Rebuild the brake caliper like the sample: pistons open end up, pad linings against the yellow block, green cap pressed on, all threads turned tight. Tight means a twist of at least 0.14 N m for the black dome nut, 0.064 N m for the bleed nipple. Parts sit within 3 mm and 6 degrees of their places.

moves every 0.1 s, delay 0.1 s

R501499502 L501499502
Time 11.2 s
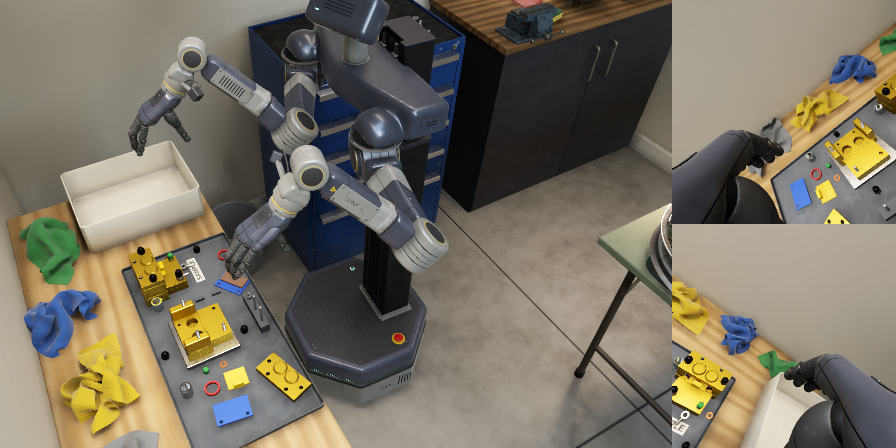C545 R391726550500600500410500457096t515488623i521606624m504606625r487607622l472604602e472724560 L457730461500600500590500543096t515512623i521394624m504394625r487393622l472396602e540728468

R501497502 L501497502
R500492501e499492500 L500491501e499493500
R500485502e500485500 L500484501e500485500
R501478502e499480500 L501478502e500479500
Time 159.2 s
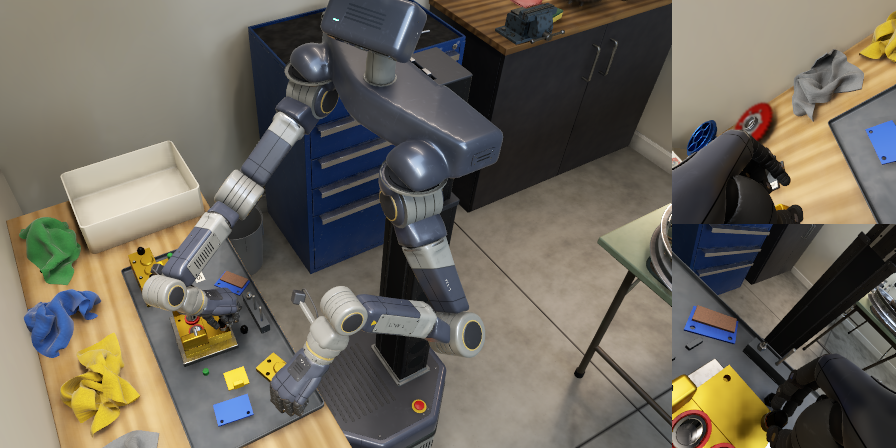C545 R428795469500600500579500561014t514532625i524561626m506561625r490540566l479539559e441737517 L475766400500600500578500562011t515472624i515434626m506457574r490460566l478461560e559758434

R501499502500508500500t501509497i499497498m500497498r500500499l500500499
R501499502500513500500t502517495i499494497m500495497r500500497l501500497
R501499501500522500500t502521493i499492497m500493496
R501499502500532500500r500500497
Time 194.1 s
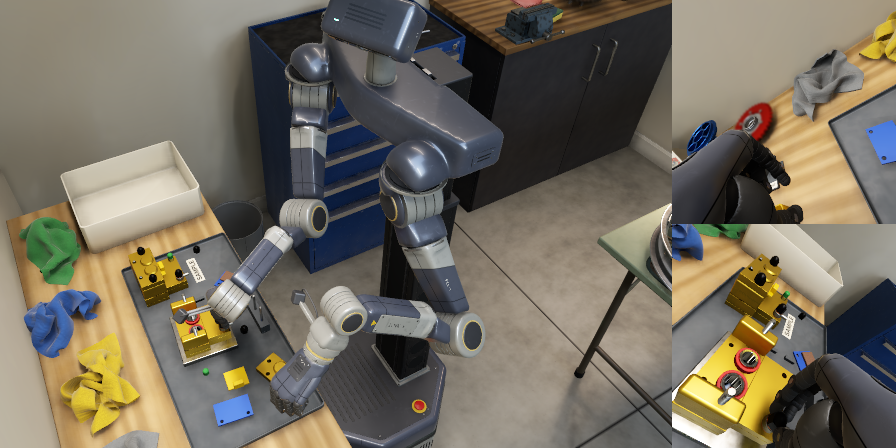C545 R429796469500600500466500594007t509534623i524555626m505556625r490543556l478542551e478750510 L475766400500600500578500562011t515472624i515434626m506457574r490460566l478461560e558758434

R500499501
Rt517526489i495483492m500490495
Ri494481491m500493496
hold
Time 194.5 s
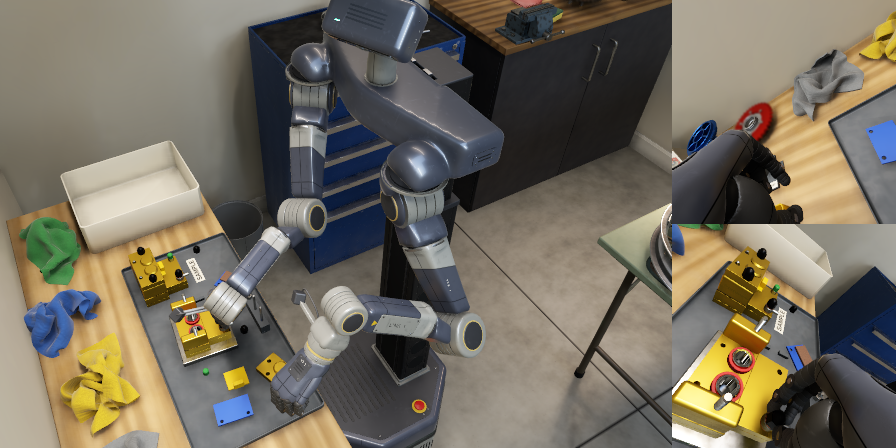C545 R429796469500600501473499596004t510535623i527555626m505552623r490543556l478542551e477748508 L475766400500600500578500562011t515472624i515434626m506457574r490460566l478461560e558758434

Rt509513496i496490496m500498499
Rt499500500i501499500m500501501
Rt500498500i501500500m500503501
Rt500497500i500502500m500504501
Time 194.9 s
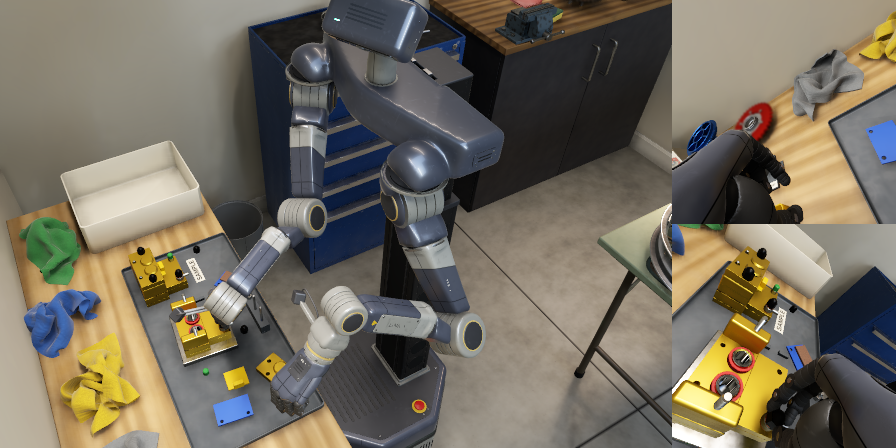C545 R429796469500600501473499596006t509534623i527556626m505552623r490543556l478542551e477748508 L475766400500600500578500562011t515472624i515434626m506457574r490460566l478461560e558758434

Rt501496500i500504499m500505500
Rt503493500i500511499m500511501r500499502l500499501
Rt505490500i499512499m501515501r501496503l500500503
Rt505493501i498509500m501515501r500499505l500499504
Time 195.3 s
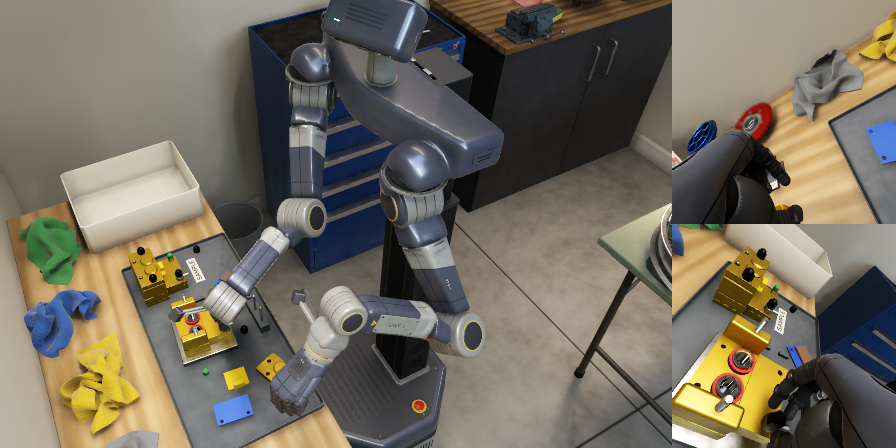C545 R429796469500600500473500596019t511528623i527563625m505560624r490543557l478541551e477748508 L475766400500600500578500562011t515472624i515434626m506457574r490460566l478461560e558758434

Rt503499501i497503500m501506501r500499503l501497504
Rr500501505l501498505
R501497502m501498500r500499505e503498498
R500492502e507495495
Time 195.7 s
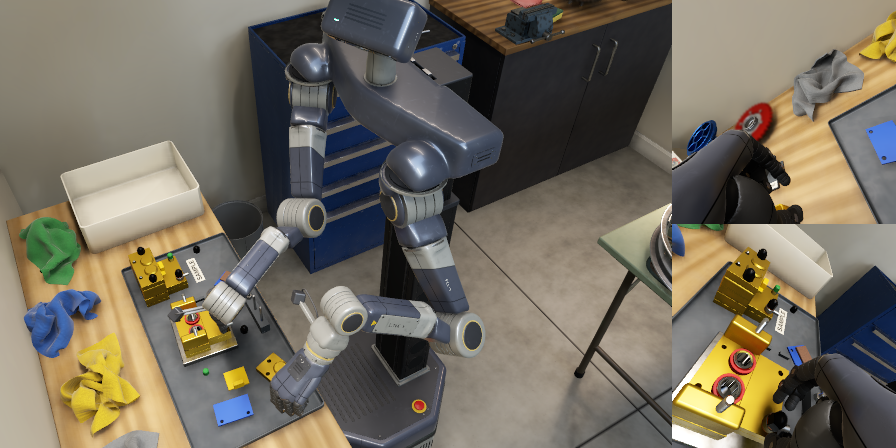C545 R428795469500600500473500596030t514525624i524568625m506570625r490541562l478539557e477748508 L475766400500600500578500562011t515472624i515434626m506457574r490460566l478461560e558758434

R500492501r500500502l500500502e506495495
R501496501m500499500r500500501
Rr500500501
hold
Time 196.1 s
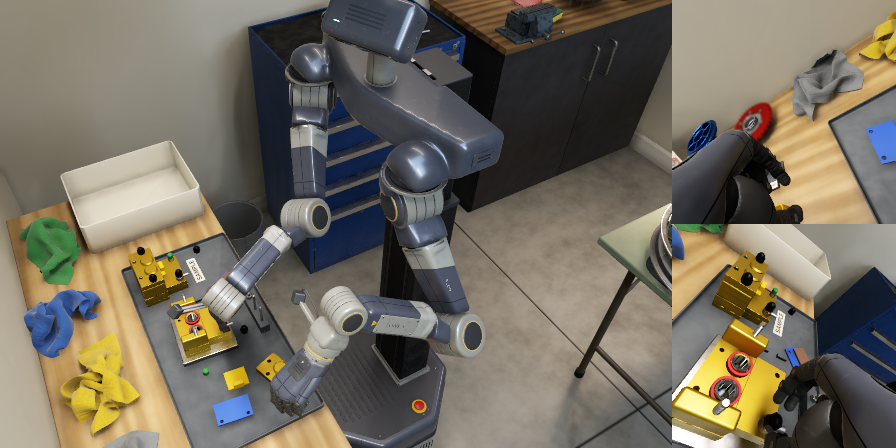C545 R429793469500600500473500596028t515525624i524568625m506568625r490540566l478539560e479746507 L475766400500600500578500562011t515472624i515434626m506457574r490460566l478461560e558758434

hold
Rt501499500i500502501
Rt500491501i499511502m499493496
Rt500478502i496524502m499479478
Rt500468500i493531499m499476461
Rt500471497i493526496m500486459
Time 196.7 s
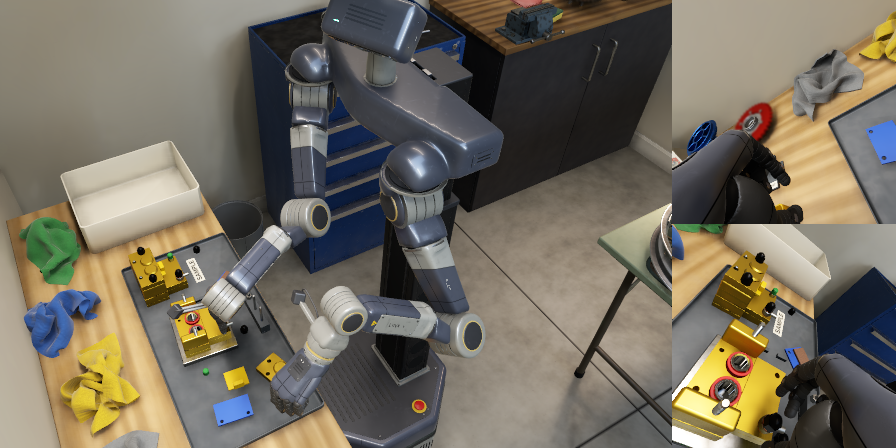C545 R429793469500600500473500596043t515511626i522585628m506553612r490540566l478539560e479746507 L475766400500600500578500562011t515472624i515434626m506457574r490460566l478461560e558758434

Ri498515496m501495474
Rt500492498i497506498m501502489
R500499501m501499494
Rm500499496
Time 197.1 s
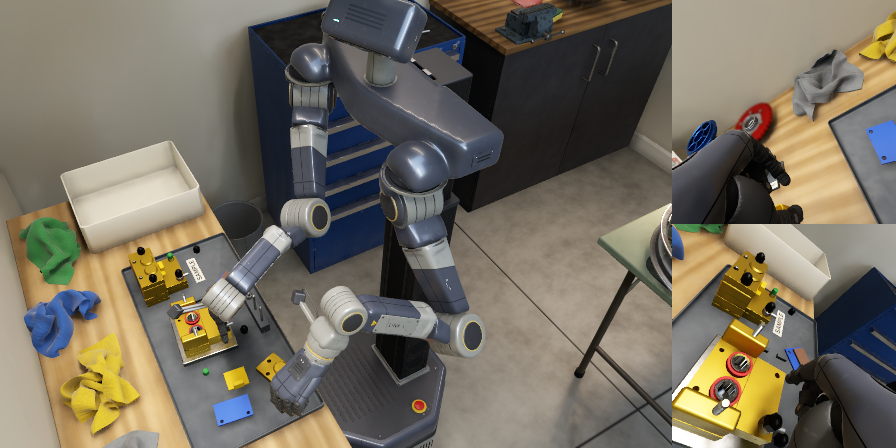C545 R429793469500600500473500596071t515488623i517603625m506545578r490540566l478539560e479746507 L475766400500600500578500562011t515472624i515434626m506457574r490460566l478461560e558758434

hold
Rt500503501i500497501
R501495502499499500500t500511501i500488501e504498499
R501491503500497500500e510497499
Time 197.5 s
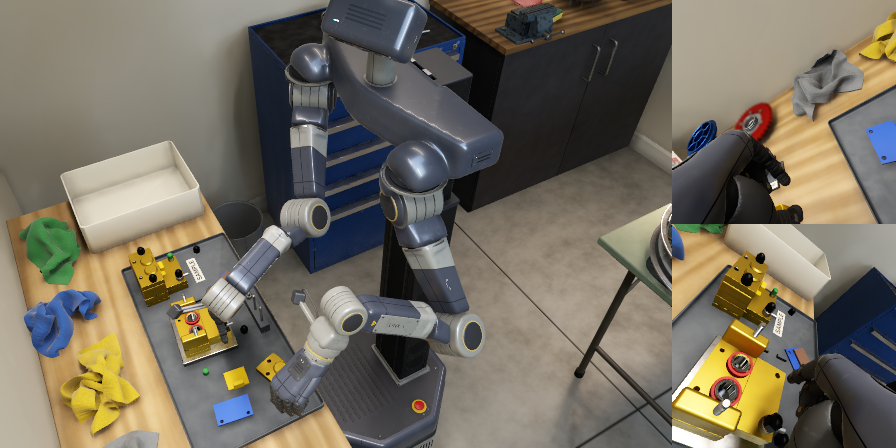C545 R428793469500600500473500596069t515489623i515603625m506543575r490540566l478539560e479746507 L475766400500600500578500562011t515472624i515434626m506457574r490460566l478461560e558758434

R503490507500490500500t500513500i500488500e518504503
R506492511501482501500t500511500i500489500e526512511
R508494516501475501500t500513500i500488500e533518519
R509496519501469501500t500514500i500488500e533523528
